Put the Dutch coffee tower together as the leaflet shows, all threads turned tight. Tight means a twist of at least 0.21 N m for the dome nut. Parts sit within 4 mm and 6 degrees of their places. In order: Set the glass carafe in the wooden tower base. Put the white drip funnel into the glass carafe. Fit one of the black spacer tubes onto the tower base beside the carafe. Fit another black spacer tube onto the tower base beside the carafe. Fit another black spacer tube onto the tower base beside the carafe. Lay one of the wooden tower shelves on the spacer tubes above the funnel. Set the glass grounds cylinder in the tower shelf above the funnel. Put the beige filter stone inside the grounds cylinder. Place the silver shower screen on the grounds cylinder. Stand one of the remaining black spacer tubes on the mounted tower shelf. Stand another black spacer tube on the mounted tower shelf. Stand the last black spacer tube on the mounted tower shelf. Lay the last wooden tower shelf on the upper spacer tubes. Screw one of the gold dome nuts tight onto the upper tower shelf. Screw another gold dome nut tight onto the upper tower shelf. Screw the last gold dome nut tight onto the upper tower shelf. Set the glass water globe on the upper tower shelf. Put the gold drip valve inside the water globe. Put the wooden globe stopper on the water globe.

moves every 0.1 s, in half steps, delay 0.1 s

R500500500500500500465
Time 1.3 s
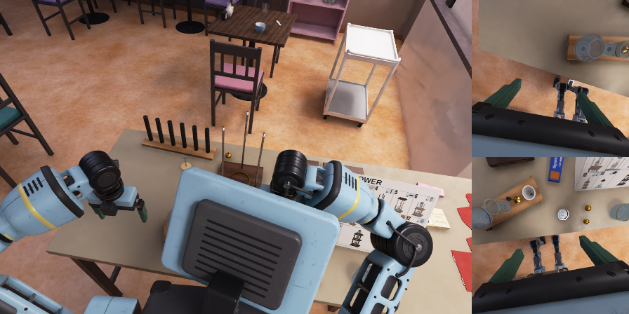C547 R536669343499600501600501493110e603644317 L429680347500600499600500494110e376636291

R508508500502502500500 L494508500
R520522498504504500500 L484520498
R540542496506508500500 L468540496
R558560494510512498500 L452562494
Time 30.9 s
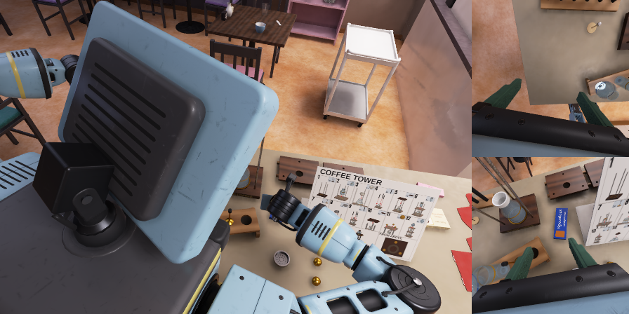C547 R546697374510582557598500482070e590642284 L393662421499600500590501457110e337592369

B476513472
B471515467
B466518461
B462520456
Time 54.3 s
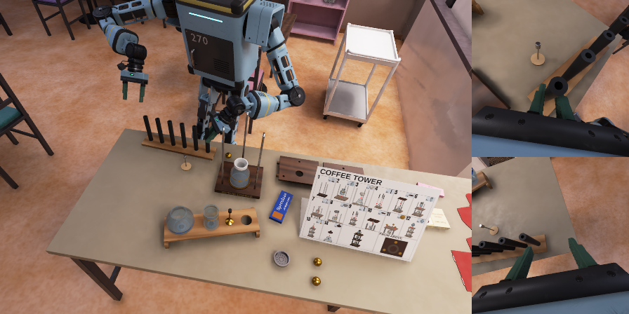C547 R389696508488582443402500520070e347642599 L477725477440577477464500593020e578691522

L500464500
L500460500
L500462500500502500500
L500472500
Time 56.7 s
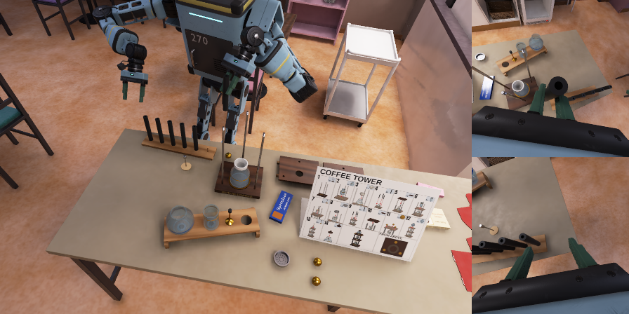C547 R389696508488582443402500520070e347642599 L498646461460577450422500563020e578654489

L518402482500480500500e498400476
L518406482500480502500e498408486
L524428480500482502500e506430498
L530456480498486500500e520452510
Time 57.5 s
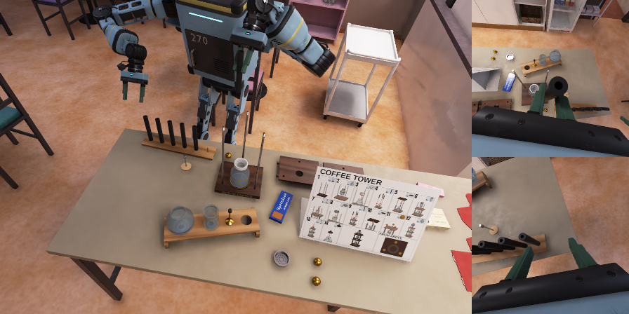C547 R389697508488582444402500520070e347642599 L511623452474577442409500541020e587625489

L536558484
L522534490
L510516494
hold
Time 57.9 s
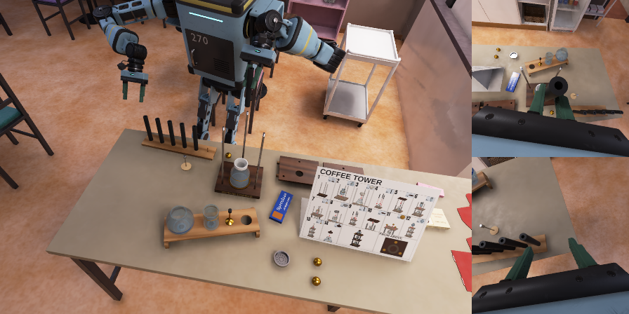C547 R389696508488581443402500520070e347641599 L519634448474576441408500540020e599627498

hold
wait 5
L500502500
L500506500
L500508500502500500500
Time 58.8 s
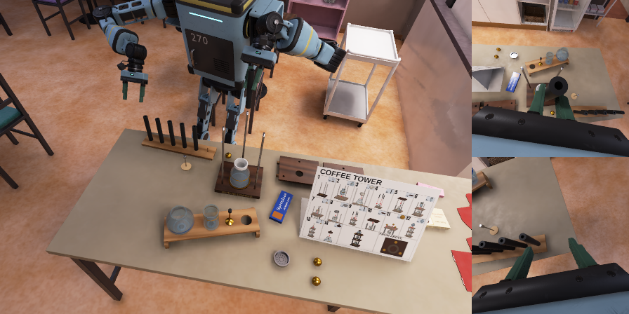C547 R389696508488582443402500520070e347641599 L519635448474576441409500540020e599627499

L500510500
L502510500
L502510500
L500512500
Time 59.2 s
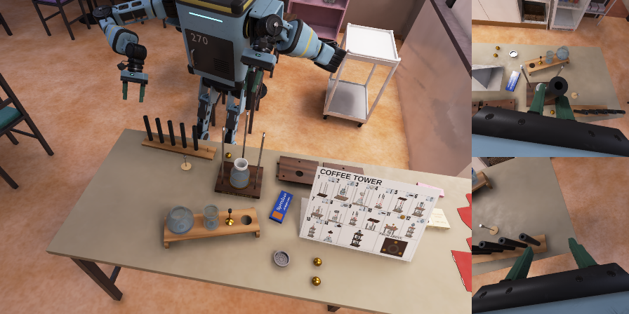C547 R389696508488582443402500520070e347641599 L519637448474577442409500540020e600628499

L500512500
L500510500
L500510500
L500510500
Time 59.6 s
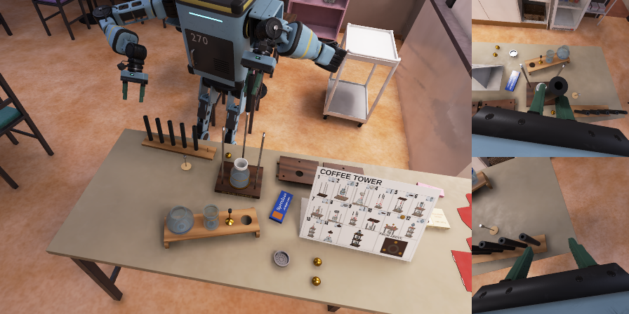C547 R389696508488582443402500520070e347641599 L519640448474577441408500540020e601628500

L500514500
L500500498500500500500
R500500498 L500500498502500500500
hold
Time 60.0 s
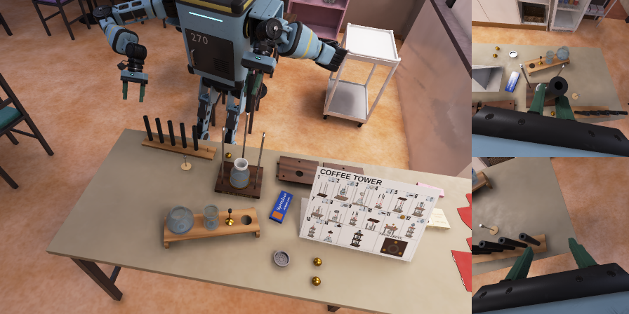C547 R389697508488582443402500520070e347642599 L519640448474576440409500540020e601628501

hold
hold
hold
L498502496502500500500
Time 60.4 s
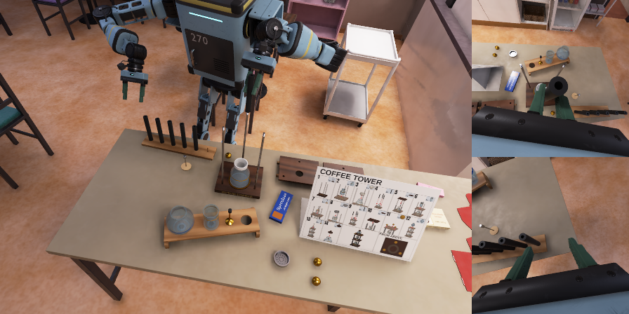C547 R389696508488582443402500520070e347641599 L519640448474576441409500540020e601628501

L498502494
L500502496
L504500500
L506500504
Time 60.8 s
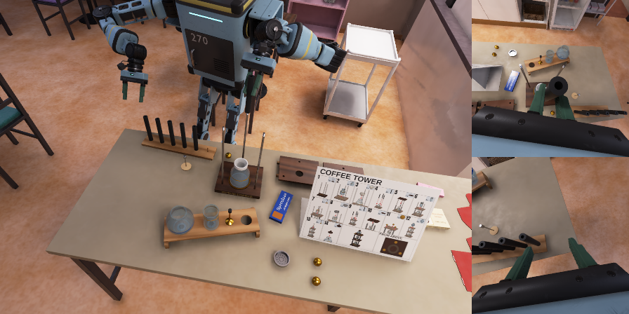C547 R389696508488582443402500520070e347641599 L519640447474577442408499540020e601628500

L504500506
L502500506
L500500508
L496500508
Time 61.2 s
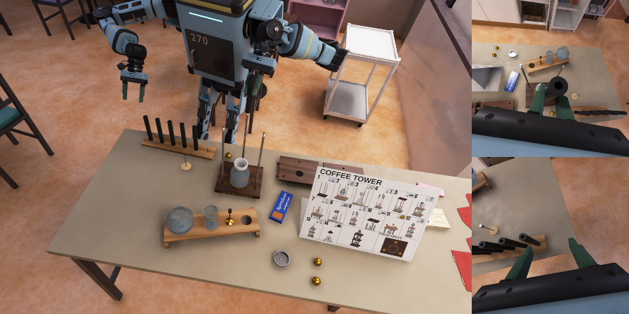C547 R389696508488582443402500520070e347641599 L520640447473576441409499540020e602628501

L496500504
L494500502
L496500500
L498500498
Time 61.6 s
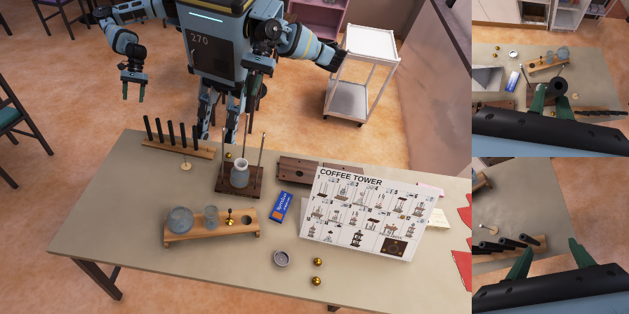C547 R389696508488582443402500520070e347641599 L519640448474576441408500540020e601628500

L500500498
L502500500
L502502504
L502504504
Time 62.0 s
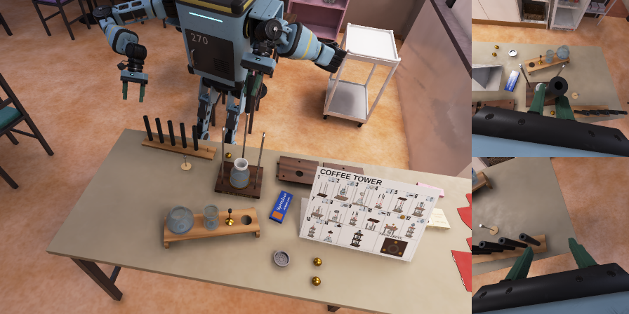C547 R389696508488582443402500520070e347641599 L519640447474577442409500540020e601628500

L500504502
hold
hold
hold
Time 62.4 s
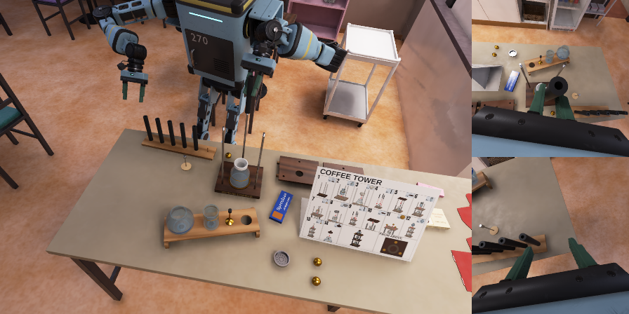C547 R389696508488582443402500520070e347641599 L519641448474577441408500540020e601628501

L500502502
L500504500
L500504500
L500504500
hold
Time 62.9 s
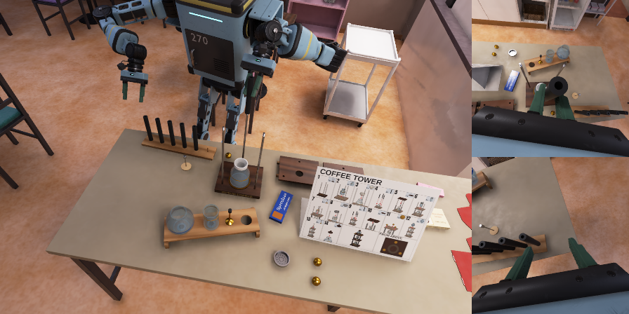C547 R389696508488582443402500520070e347641599 L519641447474577441409500540020e601628501

hold
hold
L500512500500500500506
L500530500
L500556500
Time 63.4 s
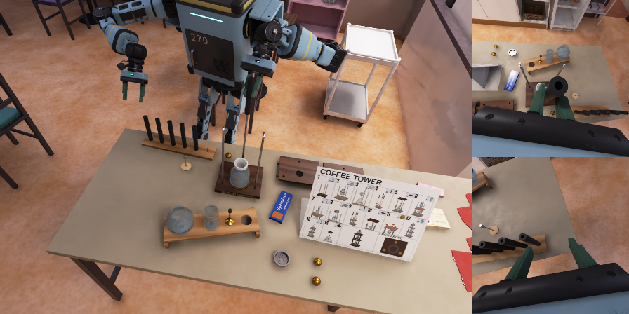C547 R389696508488582443402500520070e347641599 L519643447474577441409500540020e602629501

L500590498
L500590496502500500500
L500588500
L498592500
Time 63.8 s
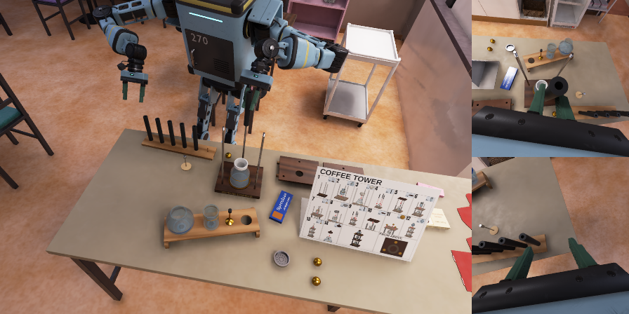C547 R389696508488582443402500520070e347642599 L519658447474577442408499540020e605630505

L498594500
L500594498
L498592498
L498592498
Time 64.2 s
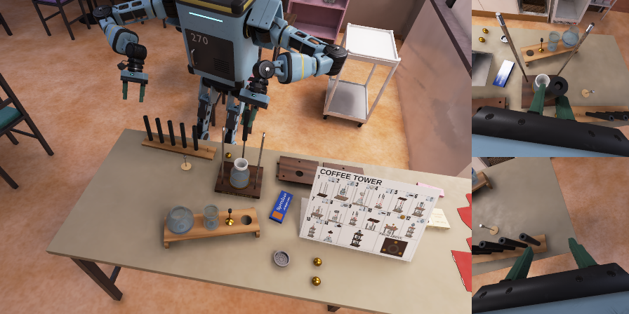C547 R389696508488582443402500520070e347641599 L520679448474577442409500540020e606634506

L498592496
L498592496
L498592496e486530492
L496594496e482532490
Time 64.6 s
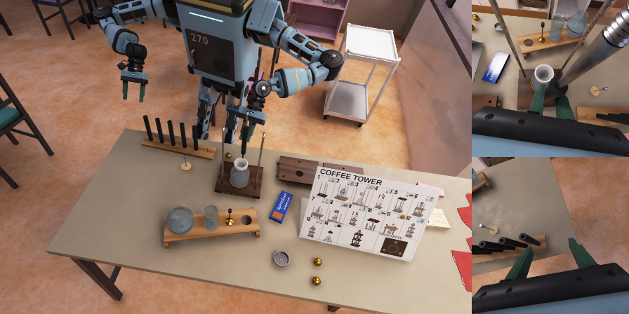C547 R389696508488581443402500520070e347641599 L520699448474577442409500541020e604640506

L496588494500498500500
L496574494
L496556494
L496532494
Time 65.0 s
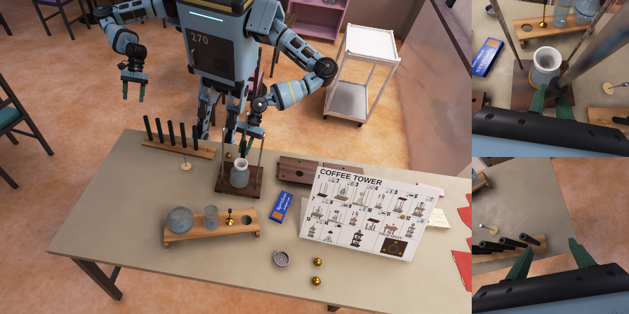C547 R389696508488582443402500520070e348641599 L520718448474577441408500540020e601648505

L496516494500500500518
L496506494
hold
hold
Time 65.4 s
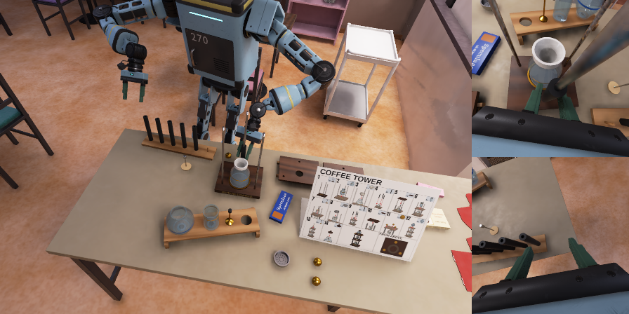C547 R389696508488582443402500520070e348641599 L519723448474577441408500540037e599651504

hold
hold
hold
L504492506
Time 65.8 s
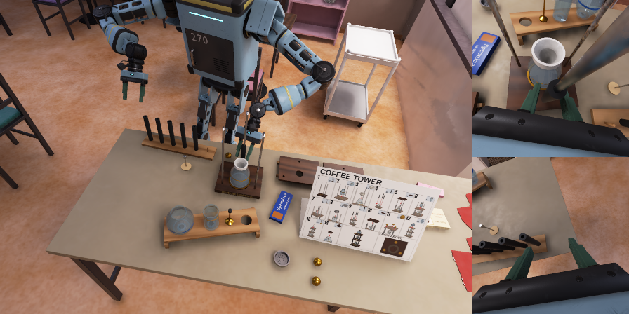C547 R389696508488582443402500520070e348641599 L519723447474577441408500540038e599651504

L506482514
L512470526
L516458538
L518452544500502500500
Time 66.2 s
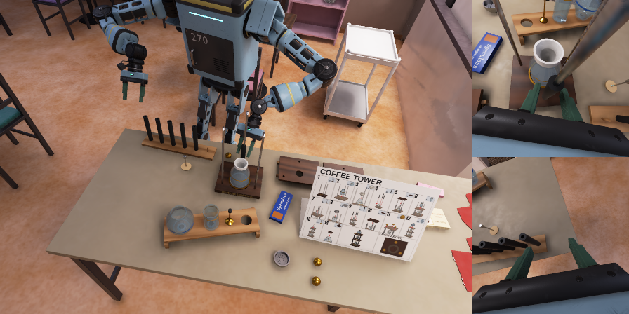C547 R389696508488582443402500520070e348641599 L521719451474577441408500540038e602647506

L512454544500504500500
L492466542500510500500
L468478538500518500500
L442492534500526500500
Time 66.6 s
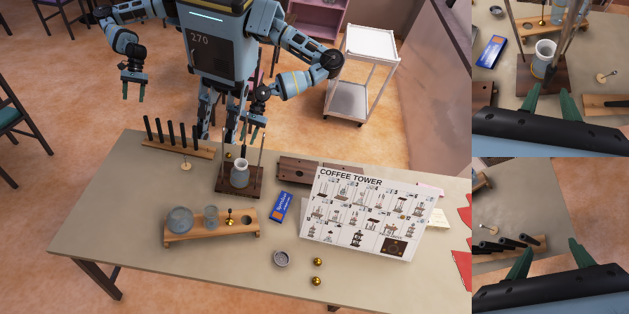C547 R389696508488581443402500520070e348641599 L522710460472577442410500544038e607640509

L424502534500532500504
L418506533500534500500
L418506533500534500500
L416506533500534500500e458536468
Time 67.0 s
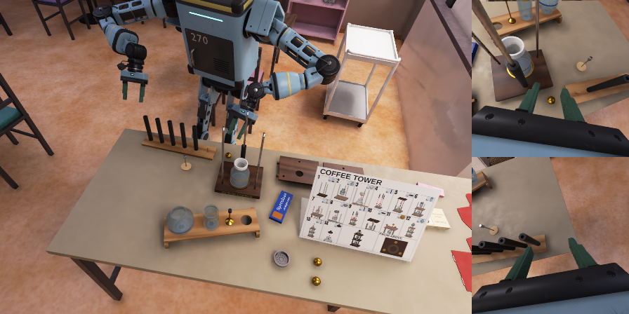C547 R389696508488582443402500520070e348641599 L507709468460577450422500563042e602646506

L416508533500534500500
L418506533500536500500
L420506533500536500500
L422506534500534500500
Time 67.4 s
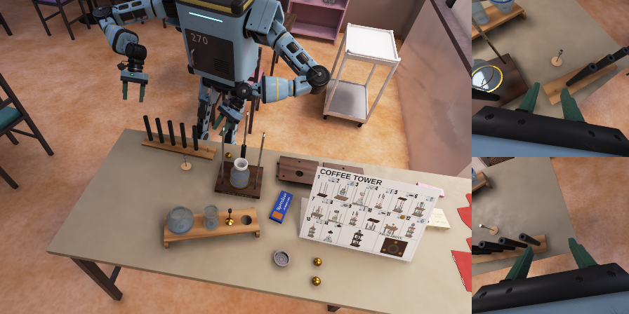C547 R389696508488582443402500520070e347641599 L489711475448577463441500581042e592654499

L430504532500530500500
L448504524500522500500
L468502514500514500500
L484502508
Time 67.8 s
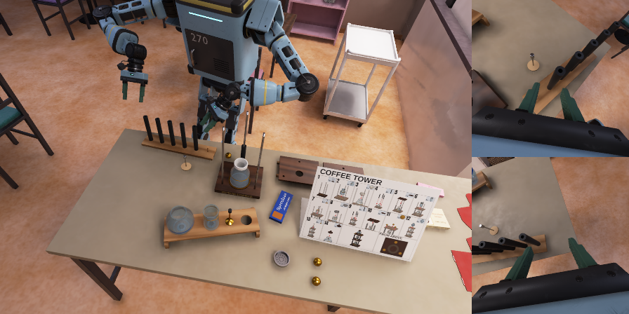C547 R389696508488582443402500520070e347641599 L474712482441577475461500592042e582660494

L496500502
hold
hold
hold
L496508498
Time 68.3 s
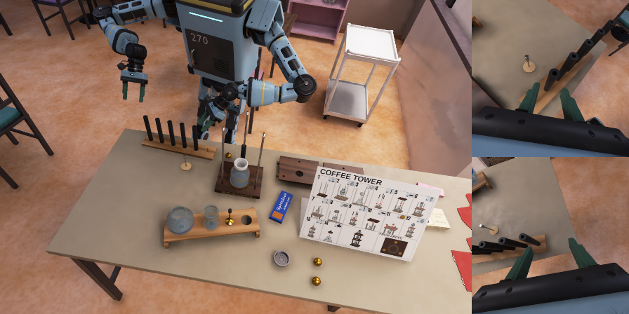C547 R389696508488582443402500520070e347641599 L472712483440577477463500593042e580661493

L490516496
L480528494
L474538492e472520494
L470544490e468522496
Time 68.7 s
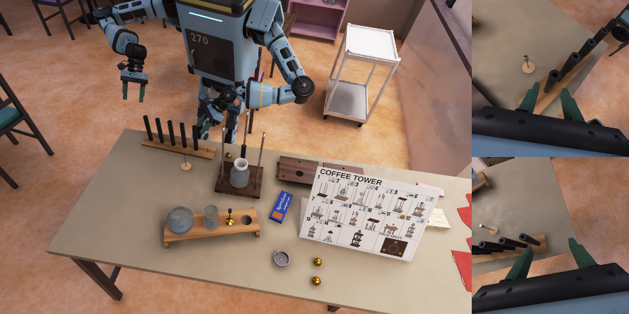C547 R389696508488582443402500520070e347641599 L469716482440577477463500593042e578663493

L472542488e470524498
L480532492e478518500
L488522496
L492506498
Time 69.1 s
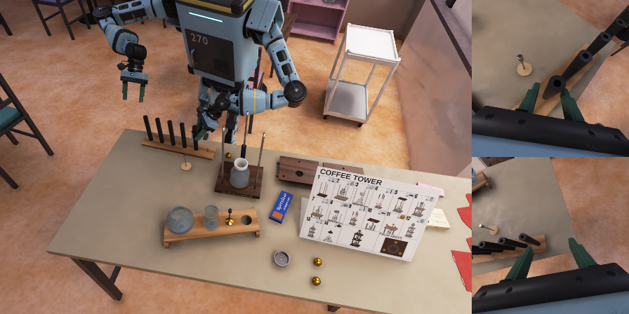C547 R389697508488582444402500520070e347642599 L464725480440577477463500593042e572668492

hold
hold
L500500500500500500471
hold
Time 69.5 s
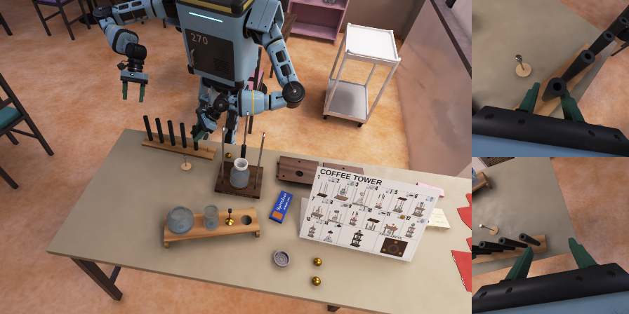C547 R389696508488582443402500520070e347641599 L463726480440577477463500593042e571668493

hold
hold
L500498500
L500494500
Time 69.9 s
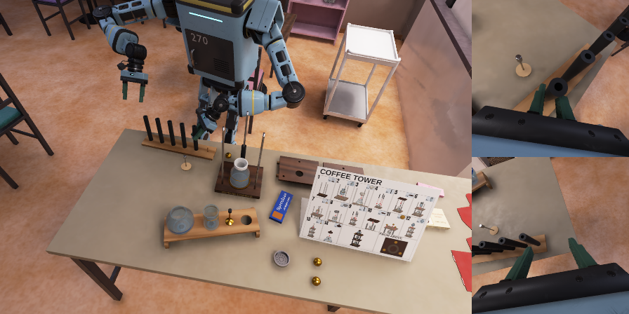C547 R389696508488582443402500520070e347641599 L463726480440577477463500593020e571668493

L500486500500500500490
L502474500
L502464500
L500460500
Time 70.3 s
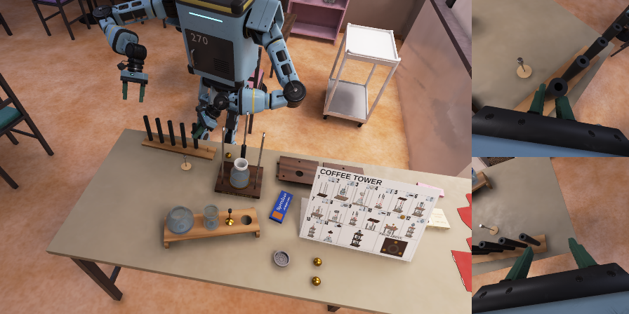C547 R389696508488582443402500520070e347641599 L463721480440577477463500593020e571667492

L500462500
L500470500
L500482500
L500492500
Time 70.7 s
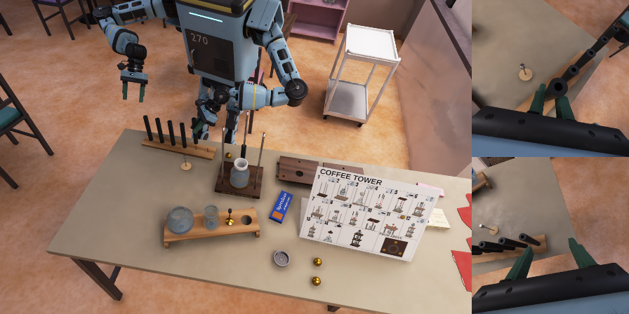C547 R389696508488582443402500520070e347641599 L463714480440577477463500593020e572664490

hold
L500500500
hold
L500498500
L506490494
L514476484498498500500
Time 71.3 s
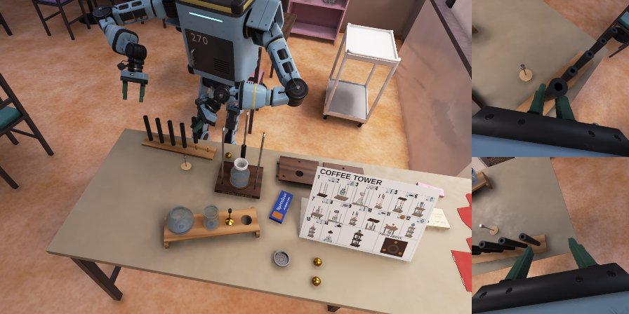C547 R389696508488582443402500520070e347641599 L463713480440577477463500593020e572664490

L526454472498496500500
L536434462500496500500
L540424454500496500500e538440494
L542422452500494500500
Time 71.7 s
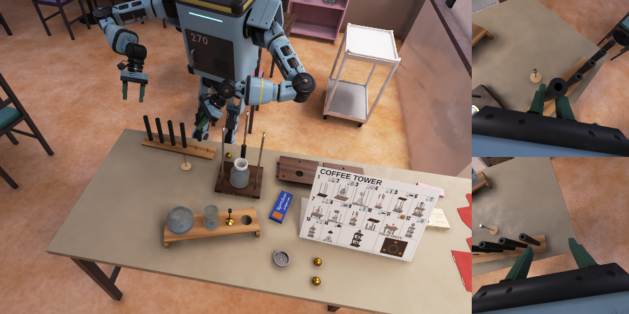C547 R389696508488581443402500520070e347641599 L469702472441577474461500592020e577657490

L544420450500494500500
L544420450500494500500
L544418450500494500500
L544420452500494500500
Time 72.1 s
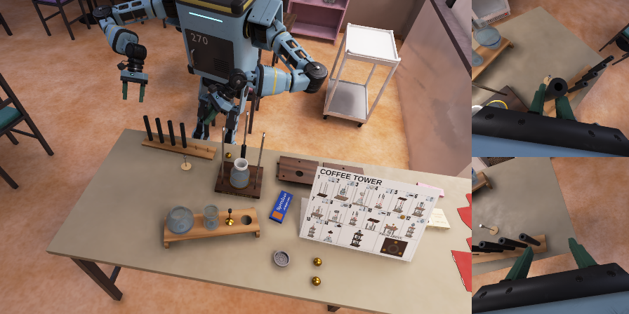C547 R389696508488582443402500520070e347641599 L479684461442577471456500590020e585645490

L544420450500494500500
L544420450500494500500
L544418450500494500500
L544420450500494500500
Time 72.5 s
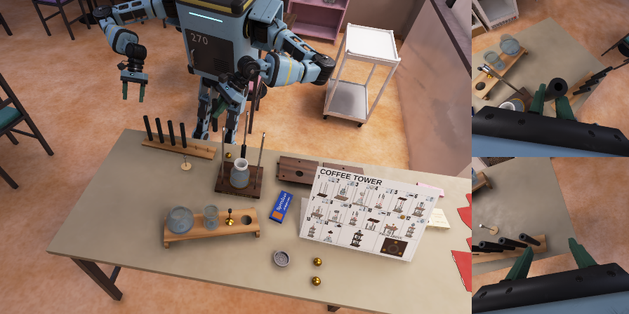C547 R389696508488582443402500520070e347641599 L489666450444576469452500588020e591637492

L544422452500492500500
L546420452500492500500e506470502
L550422458500494500500
L554428466500496500500
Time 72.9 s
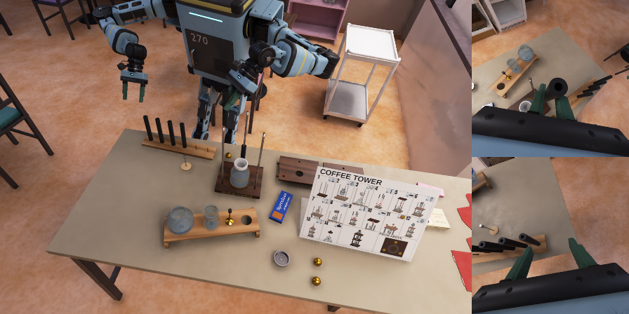C547 R389696508488582443402500520070e347641599 L499648439445576466447500585020e593631493

L564434474500496500500
L572436480500496500500
L578444488500496500500
L578454490500496500500
